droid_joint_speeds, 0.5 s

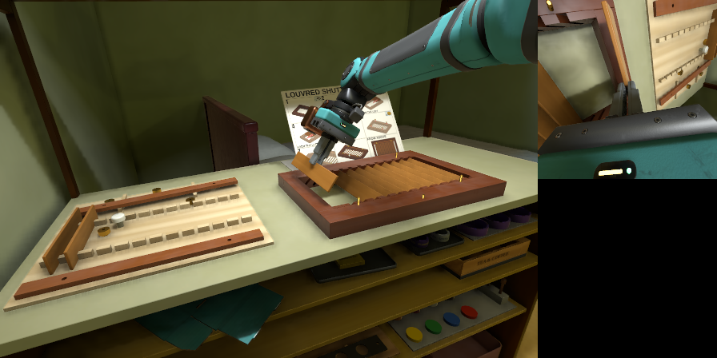R joints -6 2 100 33 85 -14, 638 185 115, -14 53 -83, -22 80 55, 5. Base. Camera -43 322 346, 93 -2 -37, -4 -100 -7

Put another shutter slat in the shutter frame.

[0.39, 0.12, -0.05, 0.16, 0.28, -0.33, 1.00, 0.000, 0.000, 0.000]
